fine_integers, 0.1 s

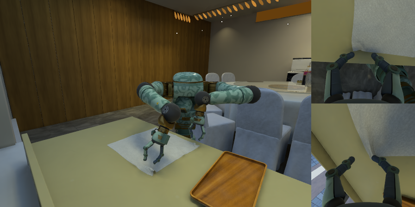R 608 -200 843, 34 -41 -85, -38 76 -52, 29, tips 0 -20 96, 0 20 97. L 421 -12 837, 15 -15 -98, -71 -71 0, 28, tips 0 20 97, 0 -20 96. Camera 1083 -163 1152, -97 -4 -24, -3 100 -1
60770,-19967,84341,-6914,27188,-7322,2861,0,-1978,9611,0,1972,9696,42109,-1155,83723,28098,-11655,3078,2849,0,1956,9670,0,-1983,9636

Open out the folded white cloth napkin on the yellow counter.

60378,-19760,84176,-2616,28121,-6128,2842,0,-2018,9684,0,1960,9699,42162,-1340,83533,28343,-11756,2331,2872,0,2029,9588,0,-1974,9641
